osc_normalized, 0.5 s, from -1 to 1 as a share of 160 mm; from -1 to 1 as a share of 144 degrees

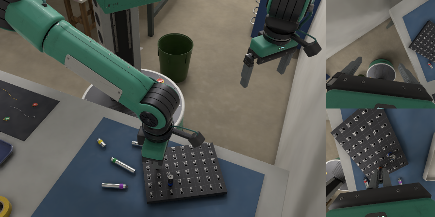R 726 -191 54, 0 0 -100, 78 -63 0, 12. L 680 137 179, 0 0 -100, 0 -100 0, 110. Camera 1106 -371 729, -59 30 -75, 44 90 1

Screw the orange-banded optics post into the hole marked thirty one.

[0.000, 0.000, -0.005, 0.002, -0.001, 0.051, 0.51, 0.000, 0.000, 0.000, 0.000, 0.000, 0.000, -1.00]
